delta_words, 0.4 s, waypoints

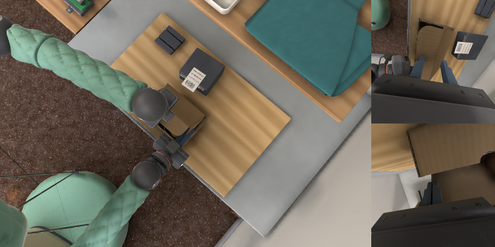R 12 1213 215, 64 29 71, -74 -1 67, 1. L -62 1118 265, 14 98 17, 65 -22 73, 40. Base. Camera 1314, 0 98 20, 100 0 0

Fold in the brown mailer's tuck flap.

R right 0 cw 1 open 17 L right 5 down 31 away 6 tipnear 2 tipleft 2 close 1 B500500500
